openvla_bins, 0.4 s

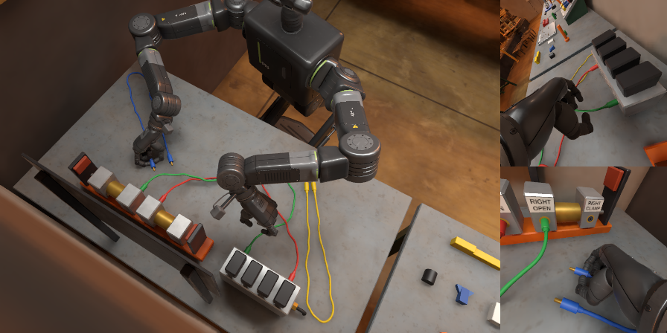R -328 -5 1217, 13 76 64, -94 31 -18, 1, tips 18 34 105, 19 57 106, 7 43 71, -10 40 63, -21 39 57. L 18 174 1005, -12 54 83, -89 -43 15, 14, tips 17 -26 107, 18 -68 107, 6 -43 74, -10 -41 66, -21 -39 60. Base. Camera 1943, 2 -44 -90

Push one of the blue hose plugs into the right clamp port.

128 117 106 128 128 128 0 128 126 131 127 130 131 128 128 124 128 128 125 128 128 126 128 128 128 128 128 128 38 128 128 128 128 128 128 128 128 128 128 128 128 128 128 128 128 128 128
